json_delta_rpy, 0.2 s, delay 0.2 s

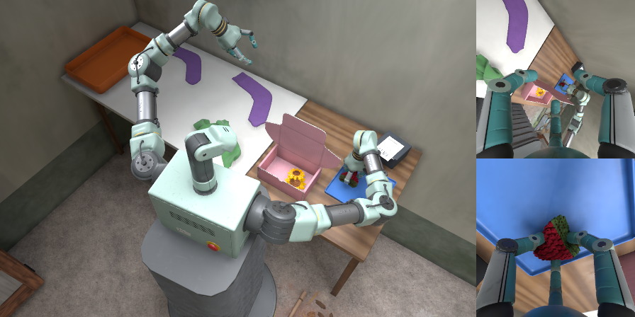R 537 -369 25, 0 0 -100, -32 95 0, 37, tips 0 -26 146, 24 14 146, -23 13 146. L 619 147 425, 35 -50 -79, 78 -31 54, 66, tips 0 41 147, 35 -21 147, -35 -21 147. Base. Camera -411 -343 1345, 51 27 -81, 44 -90 -2

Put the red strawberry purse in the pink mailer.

{"right": {"position": {"x": -1.5, "y": 0.1, "z": 20.8}, "grip": 0.20, "thumb": {"thumb_x": 0.0, "thumb_y": -1.3, "thumb_z": -0.3}, "index": {"index_x": 1.0, "index_y": 0.6, "index_z": 0.5}, "middle": {"middle_x": -1.0, "middle_y": 0.6, "middle_z": 0.2}}, "left": {"grip": 0.47}}
